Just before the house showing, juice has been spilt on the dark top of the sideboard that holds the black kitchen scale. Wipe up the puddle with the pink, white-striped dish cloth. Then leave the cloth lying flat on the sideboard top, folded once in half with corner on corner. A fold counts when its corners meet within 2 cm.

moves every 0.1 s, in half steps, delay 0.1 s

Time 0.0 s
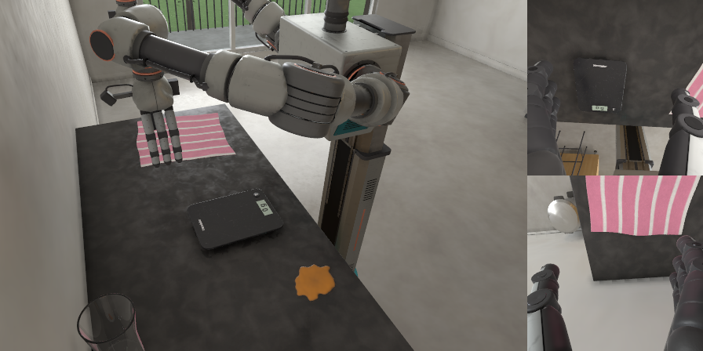C537 R402606544500600500540500408126t500425645i523574647m500574647r477574647e448551613 L447610424500600500460500591126t500576645i523426647m500426647r477426647e519566386

hold
B500495500
B500482500
B500467500
B500458500
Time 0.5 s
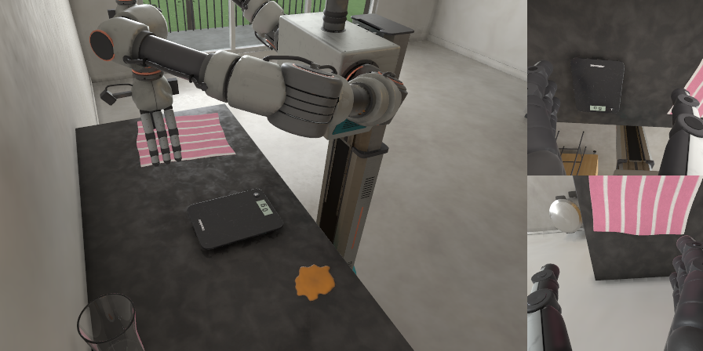C537 R401605547500600501540501408126t500425645i523574647m500574647r477574647e447551616 L446611427500600501460499591126t500576645i523426647m500426647r477426647e518566388

B500460500
B500472500
hold
hold
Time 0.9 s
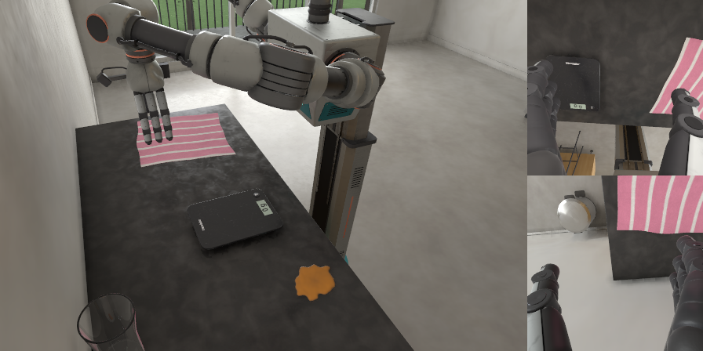C537 R393607565500600499540499408126t500425645i523574647m500574647r477574647e441551631 L438610445500600499460501592126t500576645i523426647m500426647r477426647e511566404

hold
hold
hold
hold
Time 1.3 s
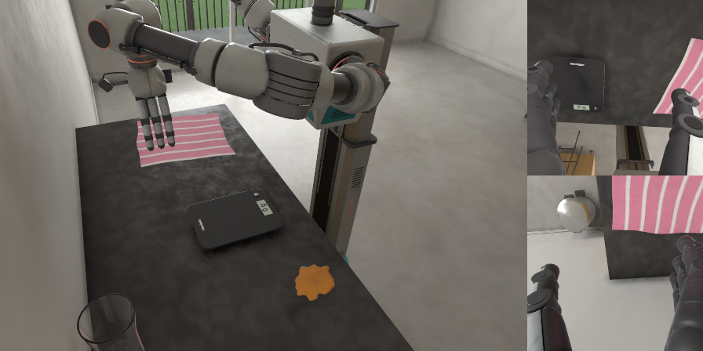C537 R395605560500600500540500408126t500425645i523574647m500574647r477574647e441551630 L440611441500600500459500591126t500576645i523426647m500426647r477426647e512566403

hold
hold
hold
hold
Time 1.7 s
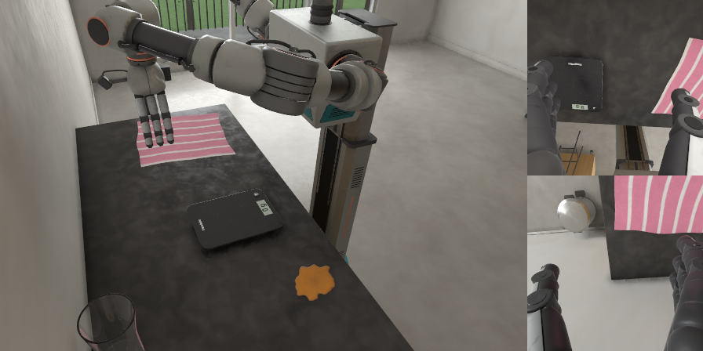C537 R394606561500600500540500408126t500425645i523574647m500574647r477574647e441551631 L439611442500600500460500591126t500576645i523426647m500426647r477426647e511566403

hold
Li500494498r500495498
Li500485492r500485492
Li500484491r500483491
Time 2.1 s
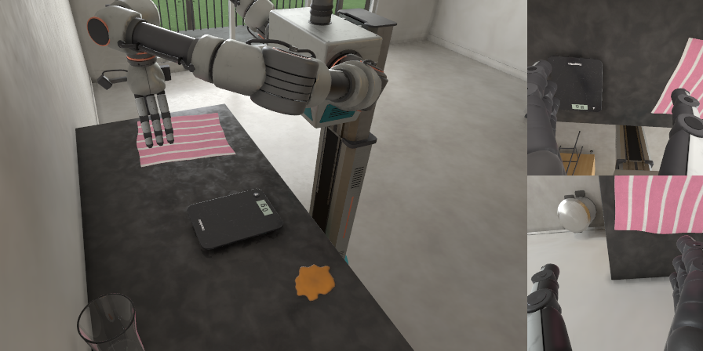C537 R394606562500600500540500408126t500425645i523574647m500574647r477574647e441551630 L439610442500600500460500591126t500576645i523423646m500426647r477424646e511566403

Li500478485r500477486
hold
Li500489492r500489492
hold
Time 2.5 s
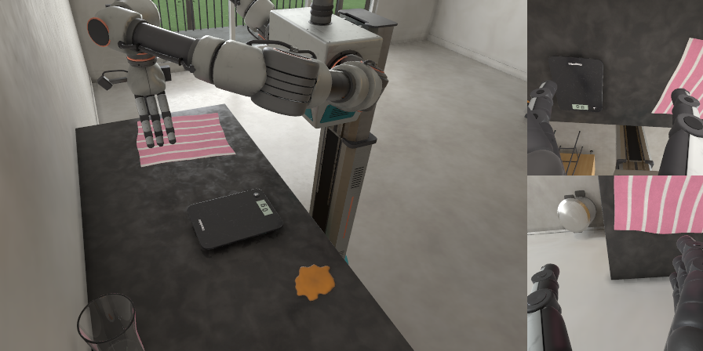C537 R394606561500600500540500408126t500425645i523574647m500574647r477574647e441551630 L439610442500600500460500591126t500576645i523401632m500426647r477401632e511566403

Li500498498r500498498
hold
Ri500506498r500506498
Ri500516492r500516492 Lr500497497
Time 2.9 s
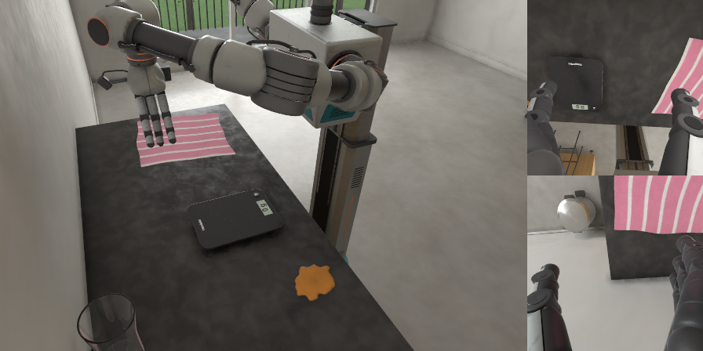C537 R394606561500600500540500408126t500425645i523574647m500574647r477574647e441551630 L439610442500600500460500591126t500576645i523398629m500426647r477400631e511566403

Ri500516491r500516491
Ri500523485r500523485 Li500500501
Ri500516489r500516489
Ri500511492r500511492 Lr500497497
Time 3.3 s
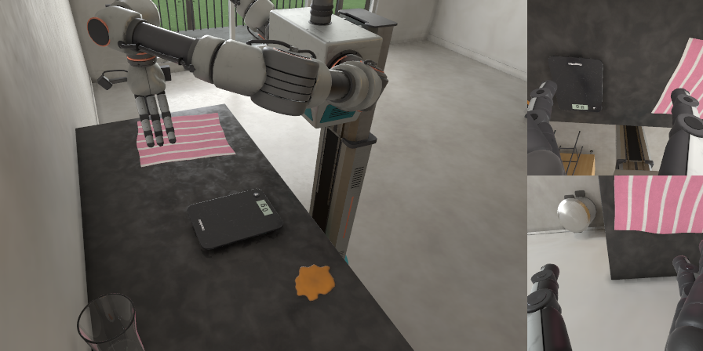C537 R394606561500600500540500408126t500424645i523596635m500574647r477596635e441551630 L439610442500600500460500591126t500576645i523397629m500426647r477399631e511566403

Li500501500
Ri500502498r500502498
R502502501500498500500t500503500m500497500 L500502503500498500500t500497500m500503500r500498498
R505508504500492500500t500509500m500491500 L501508516500492500500t500491500m500509500
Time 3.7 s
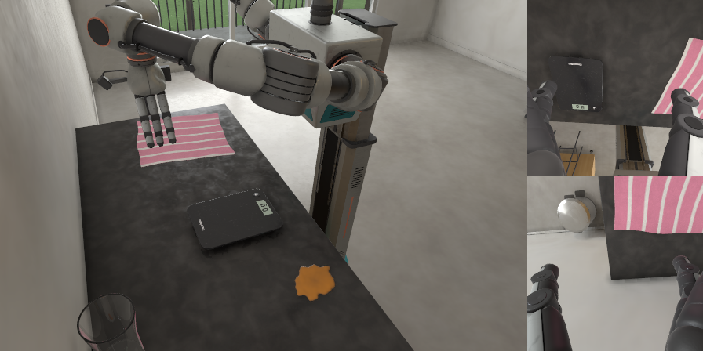C537 R394606561500600500540500409126t500424645i523602630m500574647r477602630e441551630 L439610442500600500459500591126t500575645i523401632m500426647r477399631e511566403

R511516505500484500500t500512500m500488500 L502514528500484500500t500488500m500512500
R517524510500476500500t500511500m500489500 L502520541500476500500t500489500m500511500
R519528511500470500500t500509499m500489499 L504526550500470500500t500491500m500511500
R521530512500468500500t500507499m500489499 L504528552500468500500t500493500m500511500
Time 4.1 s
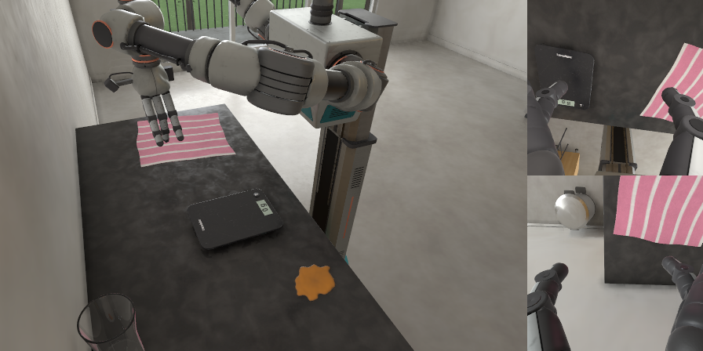C537 R397610563500600500553500415106t500437645i523601631m500560647r477601631e441553633 L440614449500600500447500585106t500563646i523402633m500439647r477400631e510566404

R521532512500468500500t500506500m500489500 L503526551500470500500t500494500m500511500
R521530512500470500500t500506500m500488500 L503526551500470500500t500494499m500511500
R521530512500470500500t500507500m500487500e501524523 L504528552500468500500t500493499m500511500
R521530512500470500500t500508500m500488500 L504526552500470500500t500493499m500511500
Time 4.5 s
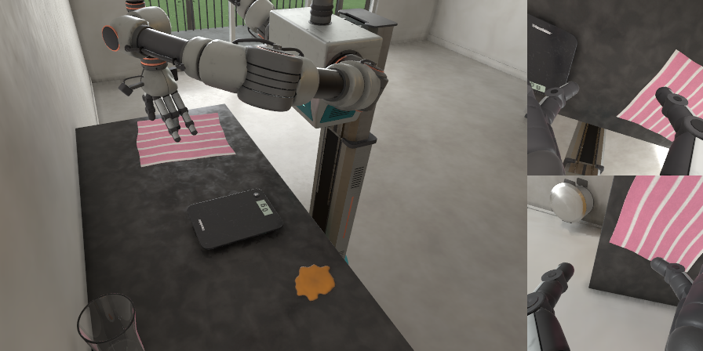C537 R402617566499600500572501430085t500443645i523601631m500546647r477601631e442556638 L440620461500600499428500569086t500556645i523402633m500452647r477400631e505567408

R519530511498468499500t500509500m500488500 L503526551501470498500t500492500m500511500
R520530510500468497500t500509500m500495500 L503526551502470501500t500491500m500511500
R522530511501470498500t500509500m500495500 L503526551502470501500t500491500m500505500
R521530512500470500500t500509500m500496500 L504528552500468500500t500491500m500505500
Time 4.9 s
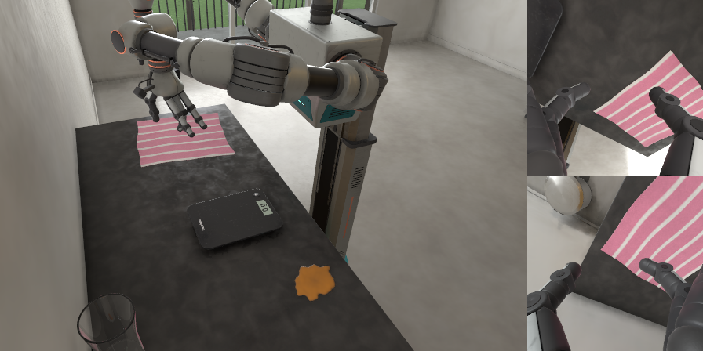C537 R406624568500600500587500450065t500452645i523601631m500535647r477601631e442561642 L441626472500600500414500550065t500548645i523402633m500465647r477400631e500567413

R521530512500470500500t500509500 L504528552500468500500t500491500e478496531
R521530512500470500500t500511500m500498500 L504526552500470500500t500490500
R521530512500468500500t500504499i500501499m500492498r500501499 L503526551500470500500t500496499i500496496m500509498r500498498
R520528510500468500500t500515497i500499501m500475493r500499501 L503526551502470501500t500485497i500498498m500525492r500501500
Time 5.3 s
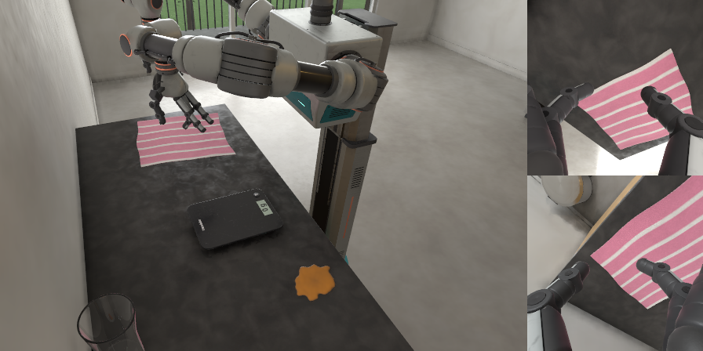C537 R411630571500600500596500472052t500462645i523601631m500532647r477601631e444565646 L441632484500600499404500528052t500538645i523402633m500468647r477400631e495567420

R520530510500470500500t500504500i500502498m500501501r500502498 L504526552502470501500t500496500i500495496m500499500r500497498
R522530511500470500500i500503497m500508502r500503497e504526518 L505526551501470498500i500496496
R521530512500470500500 L504526552501470498500r500494494
R519530514498470499500i500503497r500503497 L503526551500470500500i500496496r500496496
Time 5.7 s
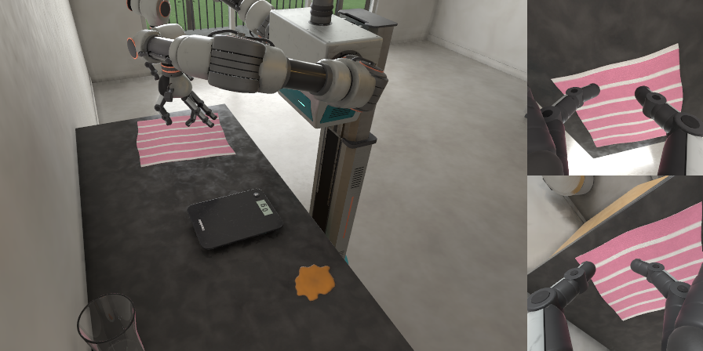C537 R415637573499600500600501495042t500468645i523600631m500528646r477600631e445569650 L442638495501600500400501505042t500532645i523401632m500472646r477400632e489568427

R521530512501468498500t500499500i500504497r500504497 L503526551502468501500i500496496
R522530511500468500500 L504526552502468501500i500496496r500496496
R520528510500470500500i500502498r500502498 L504526550500470500500r500496496
R517524510500476500500e508496506 L502522541500476500500
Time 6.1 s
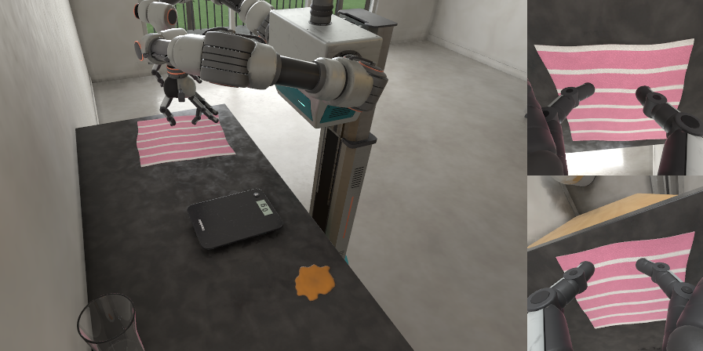C537 R420644576500600500598500520047t500467645i523602629m500531647r477602629e446573654 L442644507500600500402500480047t500533645i523402633m500469647r477400632e484569436

R511518508500482500500e506494505 L502516531500482500500
R506508502 L501508516
L500502503502498501500i500496496
R500500500500500500500
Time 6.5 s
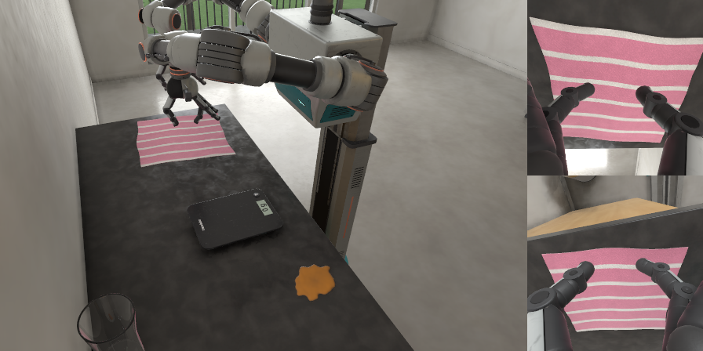C537 R422647578500600500595500530047t500467645i523603629m500531647r477603629e447573655 L443647513500600500405500470047t500533645i523402633m500469647r477400632e481570442

hold
R501506496
R504530481 Li500496496
R506552465e469484461 L500508497
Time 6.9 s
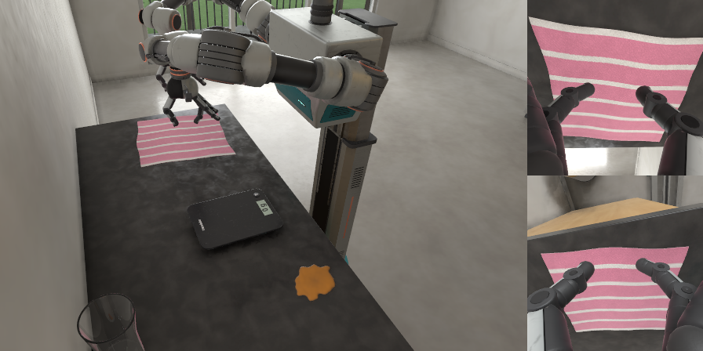C537 R422648577500600500595500530047t500467645i523603629m500531647r477603629e447573655 L443647512500600500405500470047t500533645i523403634m500469647r477400632e482570441

R508560459e465478450 L499540484
R507558463e467478447 L500570473
R505552469e470478449 L500576473
R505546476e475480452 L499570477i500496497
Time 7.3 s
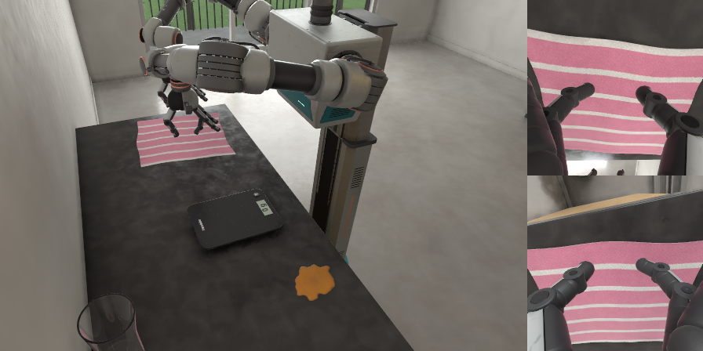C537 R424661568500600501595500530047t500467645i523602629m500531647r477603629e440569644 L443657509500600500405500470047t500533645i523403634m500469647r477400632e481574439

R503540485e480484459 L499558484
R501532491e485498472 L500546490
R501522496e491504489 L500530497i500496496
R500516500e495506494 L500518500
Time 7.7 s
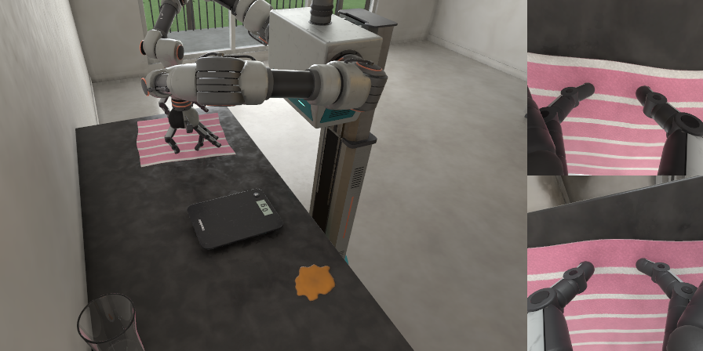C537 R424669565500600500595500530047t500467645i523602629m500531647r477603629e435566635 L443669505500600500405500470047t500533645i523401632m500469647r477400632e480582437

R500512500 L502514501i500496497
R502510501 L502512501i500498498
R502506501 L500506500i500496496
R500504500 Li500498498
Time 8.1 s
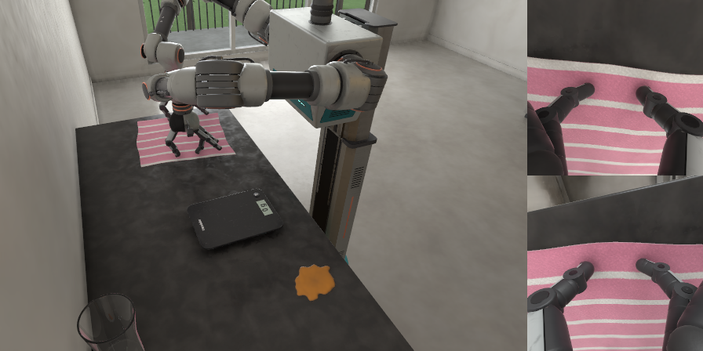C537 R425671565500600500595500530047t500467645i523602629m500531646r477603629e434567634 L443671506500600500405500470047t500533645i523399631m500469646r477400632e480584437

hold
hold
Rt500503500m500497500 Lt500497500m500503500r500497497
Rt500505500m500496500 Lt500495500m500504500
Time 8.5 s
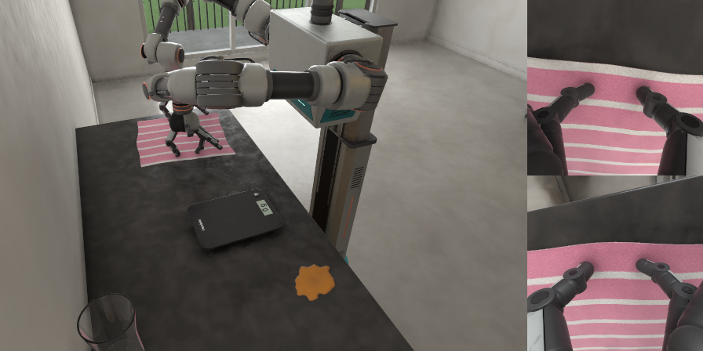C537 R424671565500600500595500530047t500467645i523602629m500531646r477603629e434567633 L443672506500600500405500470047t500533645i523397629m500469646r477400632e480584437

hold
Rt500505500m500496500 Lt500495500m500504500r500497497
Rt500505500m500496500 Lt500495500m500504500
Rt500505500m500496500 Lt500495500m500504500
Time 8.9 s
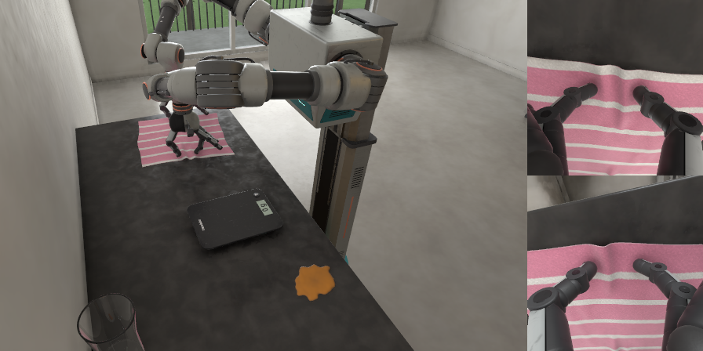C537 R424671565499600500595501530039t500471645i523602629m500527646r477603629e434567633 L443671506500600500405500470039t500529645i523397629m500473646r477401632e480584437

Rt500505500m500496500 Lt500495500m500504500
Rt500505500m500496500 Lt500495500m500504500
Rt500505500m500496500 Lt500495500m500504500
Rt500505500m500496500 Lt500495500m500504500
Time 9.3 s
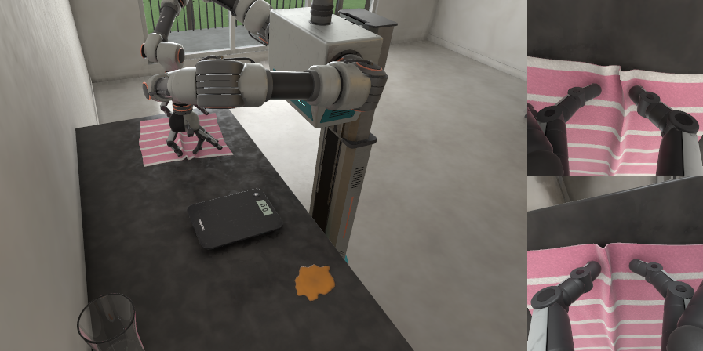C537 R424671565499600500595501530030t500475645i523602629m500523646r477603629e434567633 L443672506500600500405500470030t500524645i523397629m500477646r477401632e480583437

Rt500505500m500496500 Lt500495500m500504500
Rt500505500m500496500 Lt500495500m500504500
Rt500504500m500496500 Lt500495500m500504500
Rt500504500m500496500 Lt500496500m500504500
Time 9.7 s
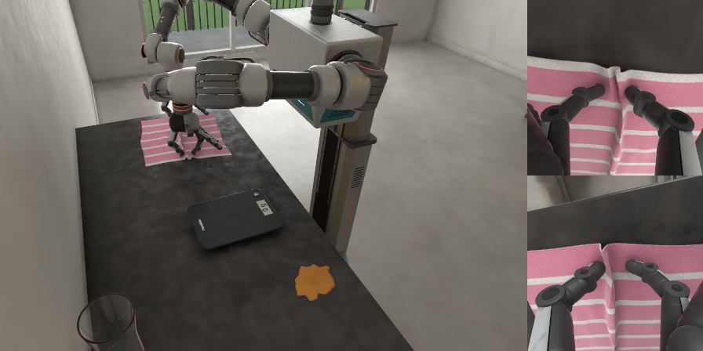C537 R424671565499600500595501530020t500480645i523602629m500519646r477603629e434567633 L443672506500600500405500470020t500519645i523397629m500482646r477401632e480583437

Rt500504500m500496500 Lt500496500m500504500
Rt500504500m500496500 Lt500496500m500504500
Rt500504501m500496501 Lt500496500m500504500
Rt500504501m500496501 Lt500496501m500504501
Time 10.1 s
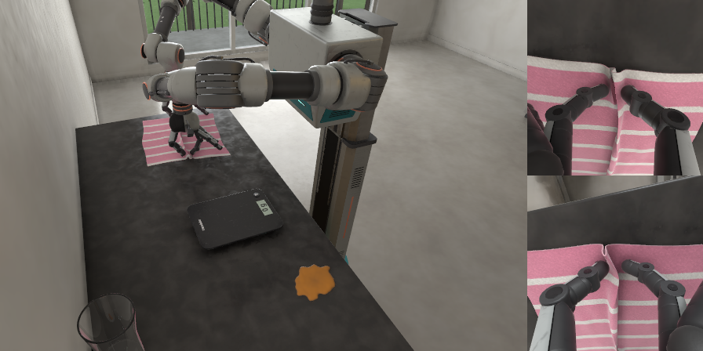C537 R424672565499600500595501530012t500485644i523602629m500514646r477603629e434567633 L443672506500600500405500470011t500515644i523397629m500486646r477401632e480583437

Rt500504500m500496500 Lt500496501m500504501
Rt500505500m500495500 Lt500496500m500504500
Rt500505500m500495500 Lt500495500m500505500
Rm500495500 Lt500495500m500505500
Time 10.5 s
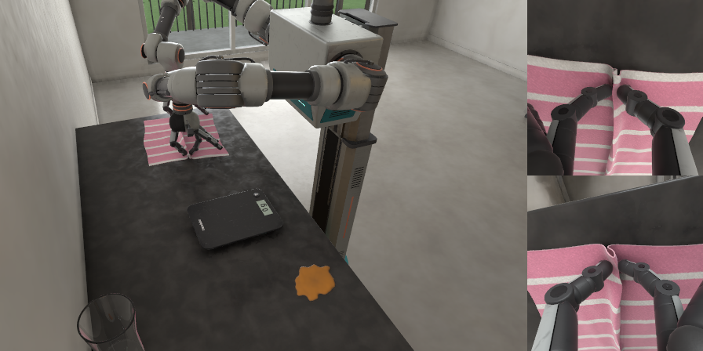C537 R424671565499600500595501530003t500489645i523602629m500510647r477603629e434567633 L443671506500600500405500470003t500511645i523397629m500490647r477401632e480583437

Rt500504500m500495500 Lm500505500
Rt500505500m500494500 Lt500499499m500502499
Rt500501500m500496500 Lt500495498i500503503m500508497r500498498
Rt500505498i500499501m500493497r500499501 Lt500494497i500506505m500509496r500501501
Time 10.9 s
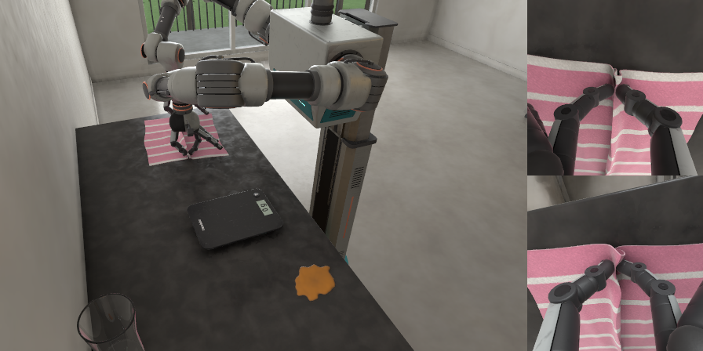C537 R425671565499600500595501530000t500490646i523602629m500508648r477603629e434567634 L443671506500600500405500470001t500510645i523397629m500491647r477401632e480583437

R499506502t500507497i500494505m500490496r500494505 Li500506505r500502502
Li500506505r500503502
Ri500494505m500490496r500494505 Li500506505
Ri500494505r500494505 Li500506505r500502501
